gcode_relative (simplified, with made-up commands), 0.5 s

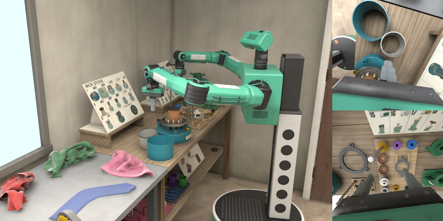R 566 -373 998, 0 0 -100, -14 -99 0, 79. L 632 238 1004, 0 0 -100, 98 -21 0, 0. Base. Camera 256 2037 1570, 16 -94 -30, -99 -17 0

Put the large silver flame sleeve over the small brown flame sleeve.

T2 G91 G1 X30.3 Y8.7 Z-35.1 A-4.0 B1.6 C0.0 S15.0
